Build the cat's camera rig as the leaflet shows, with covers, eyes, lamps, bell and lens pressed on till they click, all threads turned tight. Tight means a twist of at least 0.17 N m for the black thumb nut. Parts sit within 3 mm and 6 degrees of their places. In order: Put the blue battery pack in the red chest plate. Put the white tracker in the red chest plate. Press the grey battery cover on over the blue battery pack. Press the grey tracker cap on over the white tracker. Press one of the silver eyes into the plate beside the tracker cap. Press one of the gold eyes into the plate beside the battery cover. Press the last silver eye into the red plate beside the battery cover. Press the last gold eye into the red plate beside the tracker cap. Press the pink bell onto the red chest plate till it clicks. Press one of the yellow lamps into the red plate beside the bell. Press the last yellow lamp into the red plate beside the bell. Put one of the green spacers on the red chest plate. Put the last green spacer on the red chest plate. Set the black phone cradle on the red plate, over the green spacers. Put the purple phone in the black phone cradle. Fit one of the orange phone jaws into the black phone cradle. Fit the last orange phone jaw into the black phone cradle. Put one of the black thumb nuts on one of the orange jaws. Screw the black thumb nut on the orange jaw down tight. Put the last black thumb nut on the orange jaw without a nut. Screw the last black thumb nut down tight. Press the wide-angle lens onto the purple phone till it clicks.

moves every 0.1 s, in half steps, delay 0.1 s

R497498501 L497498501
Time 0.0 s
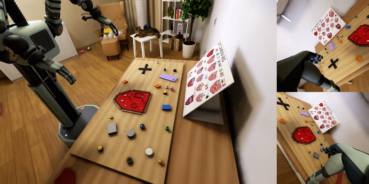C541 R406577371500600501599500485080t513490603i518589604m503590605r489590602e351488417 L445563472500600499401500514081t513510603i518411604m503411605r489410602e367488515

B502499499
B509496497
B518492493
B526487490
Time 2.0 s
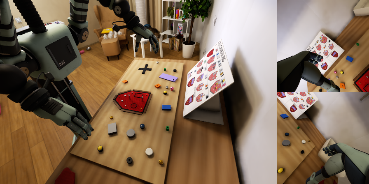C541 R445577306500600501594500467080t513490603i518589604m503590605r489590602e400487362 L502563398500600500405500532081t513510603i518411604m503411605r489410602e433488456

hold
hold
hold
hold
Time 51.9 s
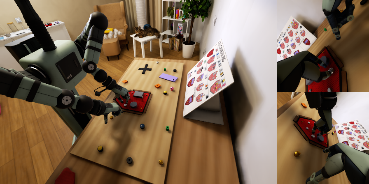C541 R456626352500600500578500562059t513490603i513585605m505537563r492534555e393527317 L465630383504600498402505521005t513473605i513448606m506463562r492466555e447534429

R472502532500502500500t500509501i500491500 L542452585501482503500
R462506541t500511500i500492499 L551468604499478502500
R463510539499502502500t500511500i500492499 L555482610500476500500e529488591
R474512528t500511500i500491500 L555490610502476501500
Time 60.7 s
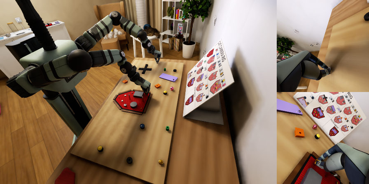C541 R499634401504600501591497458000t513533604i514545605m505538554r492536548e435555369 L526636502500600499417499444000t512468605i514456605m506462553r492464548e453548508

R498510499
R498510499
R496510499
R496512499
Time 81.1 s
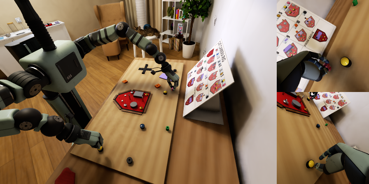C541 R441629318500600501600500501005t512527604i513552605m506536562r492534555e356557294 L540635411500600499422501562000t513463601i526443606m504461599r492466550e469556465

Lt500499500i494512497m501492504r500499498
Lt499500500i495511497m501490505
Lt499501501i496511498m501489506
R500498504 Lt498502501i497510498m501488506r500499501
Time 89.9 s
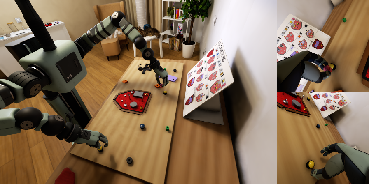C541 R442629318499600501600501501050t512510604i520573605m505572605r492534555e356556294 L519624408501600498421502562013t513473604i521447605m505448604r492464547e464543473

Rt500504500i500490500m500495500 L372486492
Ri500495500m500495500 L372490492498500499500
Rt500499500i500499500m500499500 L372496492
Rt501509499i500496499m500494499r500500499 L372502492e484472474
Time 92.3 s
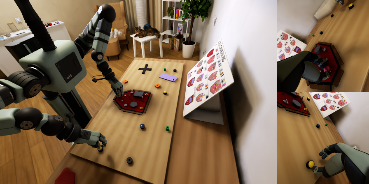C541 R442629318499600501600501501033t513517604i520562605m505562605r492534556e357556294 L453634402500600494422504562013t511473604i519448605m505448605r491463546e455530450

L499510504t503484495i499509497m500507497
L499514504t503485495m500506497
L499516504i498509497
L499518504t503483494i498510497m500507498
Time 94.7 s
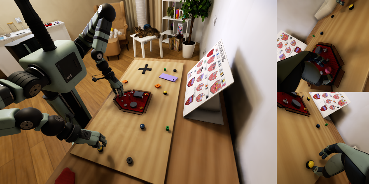C541 R442629318499600501600501501033t513517604i520562605m505562605r492534556e357556294 L453631402500600494422504562032t512483604i520439605m505439605r491466555e454529451

L569448504502500501500i500499500
L597464504
L613480504502500501500
L617494503
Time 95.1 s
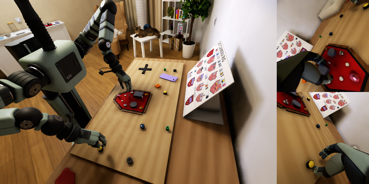C541 R442629318499600501600501501033t513517604i520562605m505562605r492534556e357555294 L470622403500600495421503562034t512484605i520438605m506438606r491466555e454527469

L617500503503500499500
L616504505e525538512
L616506505503500499500e526540500
L616512505
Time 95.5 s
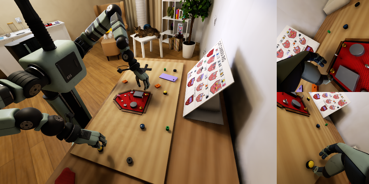C541 R442629318499600501600501501033t513517604i520562605m505562605r492534556e357556294 L496622403499600497421501562034t512484605i520438605m506438606r491466555e459534475

L614514504503500499500
L602516504
L585516503501500498500
L561514503
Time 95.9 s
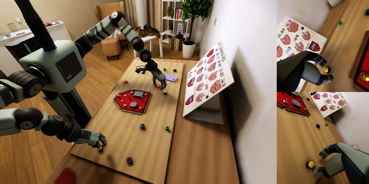C541 R442629318499600501600501501033t513517604i520562605m505562605r492534556e357556294 L520626404499600499421499562034t512484605i520438605m506438606r491466555e464542471

L540514503
L518508503
hold
hold
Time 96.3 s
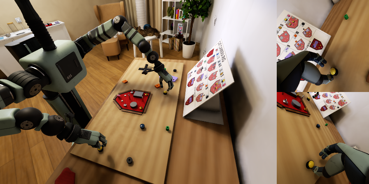C541 R442629318499600501600501501033t513517604i520562605m505562605r492534556e357556294 L528629404499600499422500562034t512484605i520438605m506438606r491466555e466547467

hold
R497516503 L499514502
R495532502 L499530502
R495536502 L500534500
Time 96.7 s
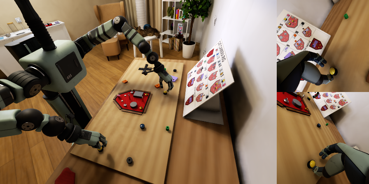C541 R441632318499600501600501501033t513517604i520562605m505562605r492534556e357556294 L528631405499600499421500562034t512484605i520438605m506438606r491466555e467548466

R497532503t500501500i500499500m500499500 L499530502t501497500m500503500
R497524503t500505500i500496500m500495500 L497522503t501493500i499504501m500506500
R497514501t500508500i500492500m500492500 L497512503i499508501
R497506501t500509500i500490500m500495500 L497504501t500494499i500510500m500506499
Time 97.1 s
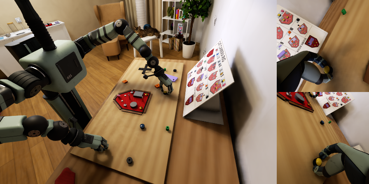C541 R441638318499600501600501501028t513519604i520560605m505559605r492534556e358558293 L528637404499600499421500562027t513480605i520439606m506441606r491466555e468552465

Rt500503500i500496500m500495500 Lt500495500i500506500m500506500
Rt500499500i500501500m500499500 L499500502t500495499i500504499m500503499
Rt501512496i499495498m500494497r500500498 Lt502481494i498509497m499507497r500500499
Rt503525490i498488496m499489495 Lt502476491i498511496m499509495r500500498
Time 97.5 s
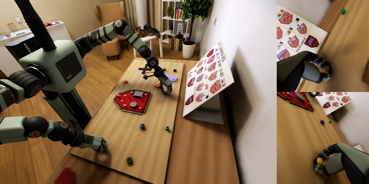C541 R441639318499600501600501501020t513522604i520556605m505555605r492534556e359558293 L528637404500600499421500562019t513477605i520446606m506446605r491466555e468552465

Rt503525490m499489495r500500497 Lt502479492
Rt502522492 L495490502t502479492i499512496m500510496r500500498
Ri499488496r500500498 L488476502i498513496r500500498
Rm500490496r500500498 L469466503t502479492r500500498
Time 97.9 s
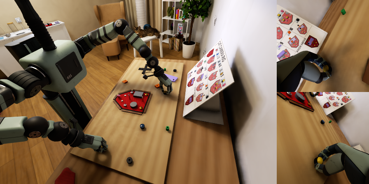C541 R441639318499600501600501501016t513526604i520555605m505554604r492534553e359559293 L527636404499600499421500562016t513475604i520446606m505446605r491466552e468552465

Rr500500498 L440460504
L412458506t502480493r500500498e480454535
Rr500500498 L389458503t502479492r500500498e475452535
L376464505t502480493e472452528
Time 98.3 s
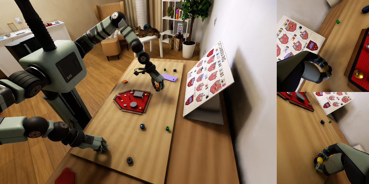C541 R441639318499600501600501501016t513526604i521555605m505554604r492534551e358559293 L512628404500600499421501562016t513475604i520446606m505446605r491466550e464543471

L369472504t502478491i498514495r500499498e473454515
Rt501521492r500501498 L367482504502500501500t502476491m500511496e474458500
L367492504t502476490i498515495r500499498
L377510505r500499499
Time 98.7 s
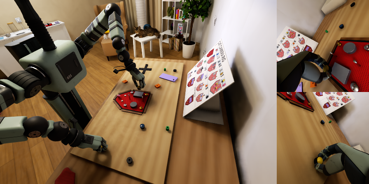C541 R441639318499600501600501501016t513526604i521555605m505554604r492534548e359559293 L484622405501600500421501562016t513475604i520446606m505446605r491465548e458533475

L395532506t503477491i498514495r500499499
Rr500501499 L423544504t502481493i498512496m500510496
L460546504t502485495i498510497m500507497
L486536503
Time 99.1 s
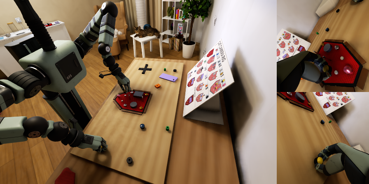C541 R441639318499600501600501501016t512526604i521554605m505554604r492535547e359559293 L464630405500600500422500562017t513475604i520446606m506446605r491464547e456529465

Lt502485495
Li499510497
Lt501483495
Lt501482494i499511496m499508497
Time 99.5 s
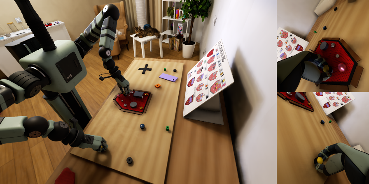C541 R441639318499600501600501501016t512526604i521554605m505554604r492536547e359559293 L463633405500600500422500562017t513475604i520446606m506446605r491464547e458532461

L499502502t502481494
L497508503496500499500
L497510503494500498500
L499510504
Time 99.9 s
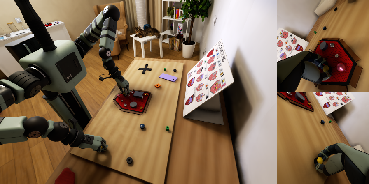C541 R441639318499600501600501501016t512526604i521554605m505554604r492536547e359559293 L463634405501600498422502562016t513475604i521446605m505446605r491464547e458533461

L499512504
L499512502
Rt503521492i497488496 L499512502
L499514504t503480493i497511497m500508497
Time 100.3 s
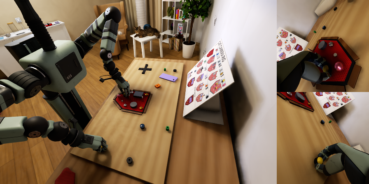C541 R441639318499600501600501501016t512526604i521554605m505554604r492536547e359559293 L463636405501600497422503562016t513475604i521447605m505447605r491464547e460535461

L499516504500500500500t503476491i497513496m500510496
L499520504t503473489i497515495m500511495
L499520502t504471488m500512495
Lt504472488m500512495
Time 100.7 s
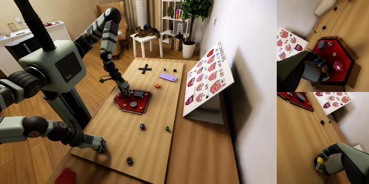C541 R441639318499600501600501501016t513526604i519555605m505554604r492536547e359558293 L463637405502600497422504562016t512475604i520447605m505447604r491464547e460536460

L499510504t502485495i499507498m500506498
L499498504t500500499i500499500m499500500
L499492504t500501500m500499500e500498506
Li500499500
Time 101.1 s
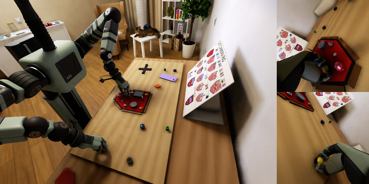C541 R441639318499600501600501501016t513526604i519555605m505554604r492536547e359558293 L463637405501600497422503562019t512477604i520446605m505447604r491464547e460535460

L497496503t500499500m500499500
Lt500500499i500499500
Lt500504500i500495500m500495500
Lt500506500i499494500m500493500r500501504
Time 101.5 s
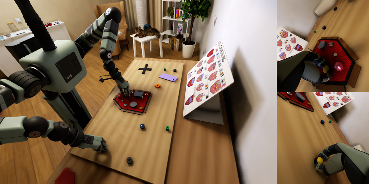C541 R441639318499600501600501501016t513526604i519555605m505554604r492536547e359558293 L463636405501600497422503562021t512478604i520444606m505445605r491464547e460535461

Lt500504500m501494500r500503505
R499496504 L499496502i500498500m501498501r500502506
R500484506 L501476503r500501505
R503470514 L509458510
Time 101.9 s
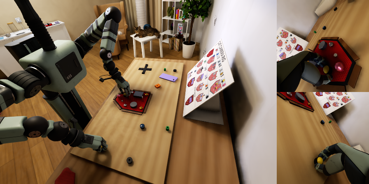C541 R441638318499600501600501501016t513526604i519555605m505554604r492536547e359558293 L463635405501600498422502562031t512483604i520439606m505439605r491466552e460535461

R508466540500498500500 L539460537r500500502
R516468569500494500500 L571472565t501499501i500502500m500502500
R525472596498494499500e581440523 L590484583499500502500t501498500m500502499
R529478612500494500500e604436537 L593494586t501487498i499507499m499507498r500500499
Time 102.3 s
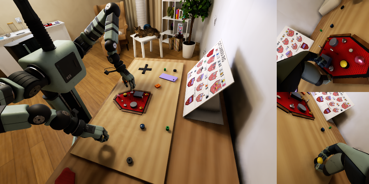C541 R444631329500600501600500503016t513526604i519555605m505554604r492536547e364551295 L474628415501600498421502562030t512482604i520440606m506440606r491466555e457533479

R528486619500492500500t502522491i499487496m500489496e619438553 L594498584502500501500t500498500i500502500m500502500r500500501
R528490619500490500500t502525489i499485495m500488495 L592498582t500493499i500505499m500504499r500500499
R528494621503492499500t503528487i498483494m500486494 L592498582t500504501i500498500m500498501r500500501
R529498623503492499500t503530486i497483493m500485493 L594500584i500498500
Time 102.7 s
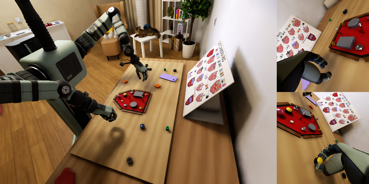C541 R450628355499600500600501509015t512526603i520554605m505554605r492536547e389537307 L495627433500600498421501562018t513475604i520445605m505444604r491466555e453541503

R529502623500492500500 L594502584e494530532
R528504619500492500500 L592502582503500499500e502526516
R526510607501492498500t504527488i498485495m500487495r500501500 L592502582
R520514590501494498500t504528487i498484494m500487494 L591500579502500501500
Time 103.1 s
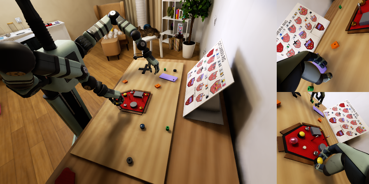C541 R457629382500600500599500515016t512526604i519554605m505554605r492536547e412530331 L516628452500600499421501562024t513479604i520442605m505442605r491466556e451547511

R513518559t504527488i498485494 L583500572
R506522533502498501500t502520492i499488496m499491496e529526524 L572498563
R502514512 L554498547
R497504501 L537498532501500498500
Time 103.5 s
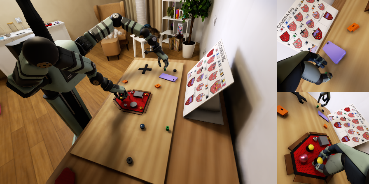C541 R460633393499600501598501517016t512525604i519554605m505554605r492537547e421533345 L534628468499600499421500562025t513479604i520442605m505442605r491466556e454551508

Rm500490496 L517496517
hold
hold
Rt503521492
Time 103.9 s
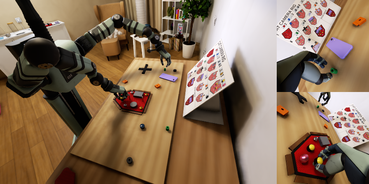C541 R460634393500600501598500518016t512525604i520554605m505554605r492537547e422533345 L537628471500600499422500562025t513479604i520442605m505442605r491466556e456552506

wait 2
R497500497 L497498497
R495500496
L497498497
hold
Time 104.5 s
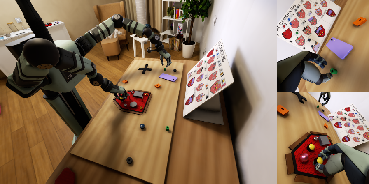C541 R460634393500600501598500518016t512525604i520554605m505554605r492537547e422534345 L537628471500600499421500562025t513479604i520442605m505442605r491466556e456552506

hold
R496502499499500497500
R494504498500500496500
R494506498501500496500
R496506499t504521492
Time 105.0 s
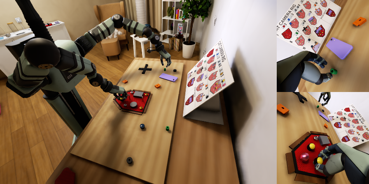C541 R460634393501600500598499518016t512525604i520554605m505554605r492537547e422534345 L537628471500600499422500562025t513479604i520442605m505442605r491466556e456552506

R499508497501500498500
R499508497
R498510499
R498512499
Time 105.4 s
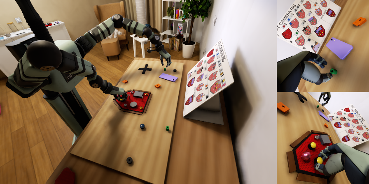C541 R460636393502600501598498518016t513525604i520554605m505554605r492537547e423535345 L537628471500600499421500562025t513479604i520442605m505442605r491466556e456552506

R498512499
R498516499t503525490i498486495m499489495
R498520499t504528488i497485494m499488495
R496520499t504531486m499486494
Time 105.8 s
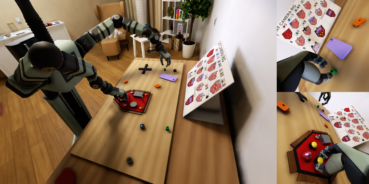C541 R460637393503600501598497518016t513525604i520554605m505553604r492537547e424537345 L537628471500600499421500562025t513479604i520442605m505442605r491466556e456552506

R496518499i498485495
R497516497t503524490i499489496m500490496
R497506497t501508498i500496499m501497499
R497494497t500499500i499500500m501501500
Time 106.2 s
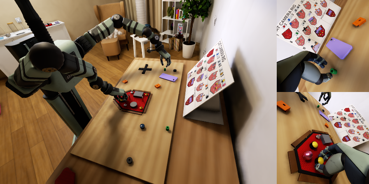C541 R460638393503600501598497518015t512525604i520553604m504552603r492537547e424537345 L537628471500600499421500562025t513479604i520442605m505442605r491466556e457552505

R496494499i499501500
R496496499m500501500
Rt500500499i500501500m500501500
Rt500498500i500503500m500503500
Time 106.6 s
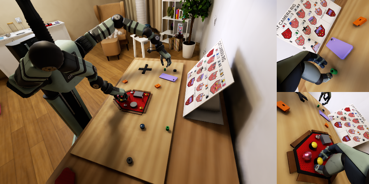C541 R460637393502600501598498518020t513522604i519555605m504554604r492537547e423536345 L537628471500600499421500562025t513479604i520442605m505442605r491466556e456552506

Rt500497500i500504500m500504500
hold
Rt500496500i500504500m500504500r500499503
Rt500495501i500504501m500504501r500499504
